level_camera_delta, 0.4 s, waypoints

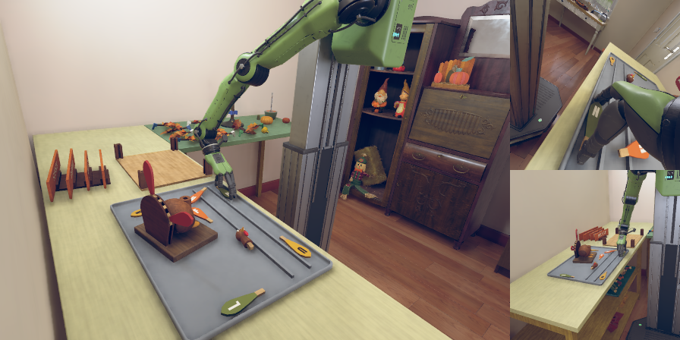R -84 476 972, 4 100 1, 58 -1 -81, 96, tips 15 -11 123, 23 105 124, 7 106 125, -10 40 66. Base. Camera 495, 2 37 93, 100 -6 0

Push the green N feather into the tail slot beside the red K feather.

R492494496514503506497t500504502i501497502m499496501r500500497
